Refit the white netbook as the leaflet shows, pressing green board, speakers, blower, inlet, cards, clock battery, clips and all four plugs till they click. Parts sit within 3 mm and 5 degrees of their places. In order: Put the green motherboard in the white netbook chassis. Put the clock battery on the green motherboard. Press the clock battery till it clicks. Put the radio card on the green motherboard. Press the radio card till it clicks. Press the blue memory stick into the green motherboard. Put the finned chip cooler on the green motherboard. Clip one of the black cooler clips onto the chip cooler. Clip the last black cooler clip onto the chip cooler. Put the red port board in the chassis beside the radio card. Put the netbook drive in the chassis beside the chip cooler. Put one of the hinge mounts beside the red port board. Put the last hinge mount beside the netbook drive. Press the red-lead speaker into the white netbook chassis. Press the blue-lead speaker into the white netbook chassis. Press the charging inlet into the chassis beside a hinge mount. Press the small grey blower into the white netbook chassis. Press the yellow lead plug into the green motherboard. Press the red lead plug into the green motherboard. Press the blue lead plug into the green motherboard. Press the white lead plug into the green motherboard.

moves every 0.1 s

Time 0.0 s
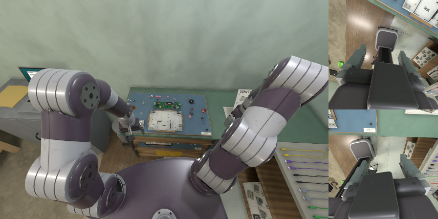C554 R598655339500600500599500517094e569545304 L456662324500600499599500517094e452543292

R499499499 L499499499
B504500497
B515499490
B529498480
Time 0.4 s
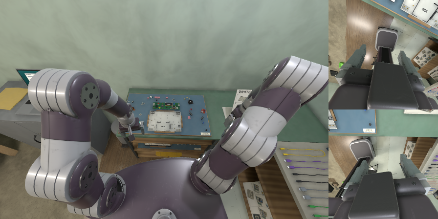C554 R598654340500600500599500517094e569545306 L456661325500600500599500517094e452543293

B541497471
B550496465
B554496463
L500500499 B555496462
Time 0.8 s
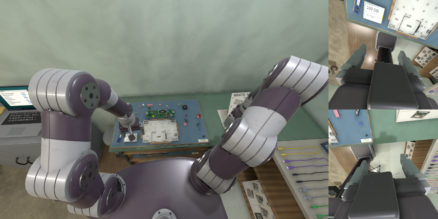C554 R598655339500600499599500517094e569545302 L456662323500600499598501517094e452543288

B550496465
B542496470
B530498478
B516499489
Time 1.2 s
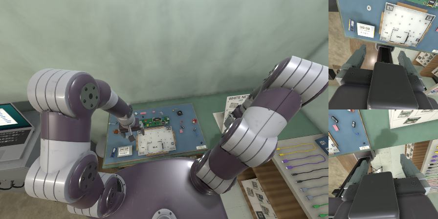C555 R598655337500600499599500517094e569545301 L456662322500600498598501517094e452543288

hold
hold
hold
hold
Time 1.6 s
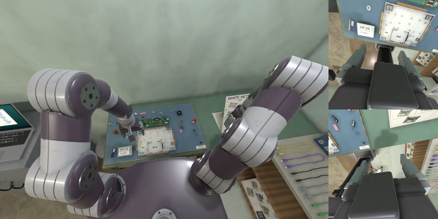C554 R598654339500600500599500517094e569545305 L456662324500600499599501517094e452543293

hold
hold
hold
hold
